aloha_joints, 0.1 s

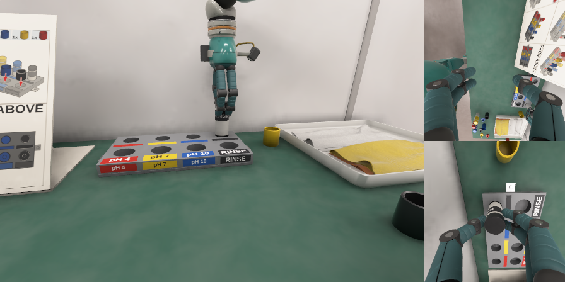R joints 110 38 -81 51 -83 88 36, 649 -139 910, 0 -1 -100, -100 0 0, 24, tips 0 -21 145, 12 20 146, -12 19 146. L joints 129 87 -66 114 -55 110 63, 369 249 1152, 0 1 -100, 100 -1 0, 64, tips 0 41 145, 12 -40 147, -12 -40 147. Torso joints 426. Base. Head -12 20. Camera 193 -19 1000, 92 -20 -34, -21 -98 0
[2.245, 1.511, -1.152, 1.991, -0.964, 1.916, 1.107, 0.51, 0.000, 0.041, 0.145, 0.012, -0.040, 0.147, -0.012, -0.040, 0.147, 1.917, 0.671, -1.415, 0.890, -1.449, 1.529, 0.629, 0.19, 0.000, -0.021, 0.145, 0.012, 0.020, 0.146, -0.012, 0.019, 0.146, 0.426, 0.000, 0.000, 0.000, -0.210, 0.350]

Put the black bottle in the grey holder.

[2.245, 1.512, -1.152, 1.992, -0.964, 1.916, 1.107, 0.51, 0.000, 0.041, 0.145, 0.012, -0.041, 0.147, -0.012, -0.041, 0.147, 1.911, 0.669, -1.416, 0.891, -1.452, 1.522, 0.630, 0.07, 0.000, -0.010, 0.142, 0.012, 0.012, 0.144, -0.012, 0.011, 0.144, 0.426, 0.000, 0.000, 0.000, -0.210, 0.350]
